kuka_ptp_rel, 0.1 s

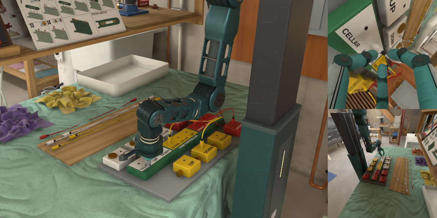R joints -81 2 100 -11 -108 130, 222 200 891, 50 -60 -62, 36 -50 78, 22, tips 0 -18 152, 17 10 153, -18 10 153. Torso joints 774. Base. Camera -466 1075 1549, 53 -74 -42, -81 -59 2

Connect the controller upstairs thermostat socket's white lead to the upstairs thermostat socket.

PTP_REL {A1 -3.16, A2 0.22, A3 3.88, A4 -1.73, A5 -0.63, A6 1.16}
GRIP(20.1)
